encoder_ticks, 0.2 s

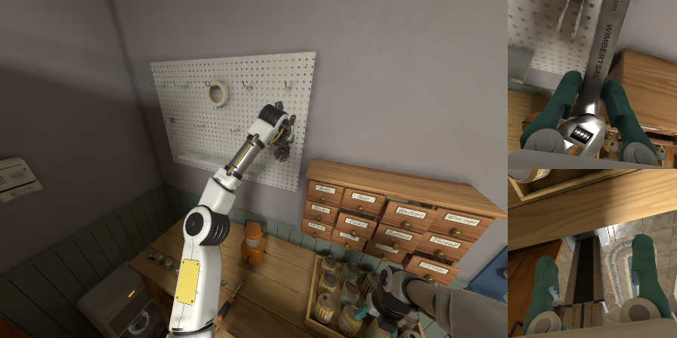R joints 2 10 2 126 -1 44 0, 385 -179 301, 0 0 -100, 0 -100 0, 72. L joints 34 55 121 49 76 -80 22, 626 190 734, 86 1 -51, 1 -100 0, 21. Torso joints 869. Camera 27 39 921, 80 38 -46, 43 -91 0
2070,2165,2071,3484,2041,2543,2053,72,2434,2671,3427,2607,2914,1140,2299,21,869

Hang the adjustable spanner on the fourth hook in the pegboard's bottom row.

2070,2165,2071,3484,2041,2543,2053,72,2492,2697,3447,2685,2926,1130,2321,0,869
